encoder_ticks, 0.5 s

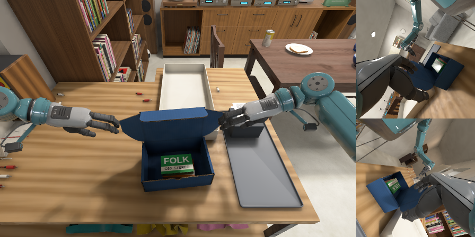R joints 48 39 -32 82 109 -81 -90, 501 -173 191, 22 45 -87, -31 87 37, 73, tips 16 3 124, 21 91 125, 4 91 125. L joints 35 55 -25 102 111 -65 -78, 464 216 208, 31 -38 -87, 7 93 -37, 69, tips 15 -5 124, 21 -89 126, 5 -89 125. Torso joints 340. Base. Head 0 46. Camera 137 0 597, 70 0 -72, 0 -100 0
2593,2491,1689,2985,3284,1128,1020,73,16,3,124,21,91,125,4,91,125,2441,2671,1765,3211,3310,1303,1162,69,15,-5,124,21,-89,126,5,-89,125,340,0,0,2048,2048,2570

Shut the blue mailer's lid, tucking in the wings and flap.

2749,2317,1738,2605,3418,945,788,70,16,4,124,21,90,125,5,90,125,2534,2478,1806,2967,3466,1169,907,70,15,-4,124,21,-89,126,5,-89,125,340,0,0,2048,2049,2570
